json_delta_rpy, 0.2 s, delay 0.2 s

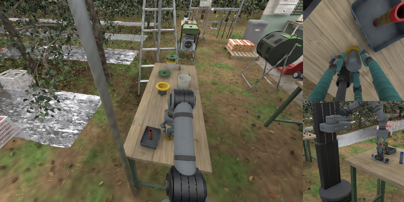R 600 163 55, 0 0 -100, -9 100 0, 52. Base. Camera 23 185 847, 74 15 -65, 19 -98 0

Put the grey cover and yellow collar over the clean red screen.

{"arm": {"grip": 0.26}}
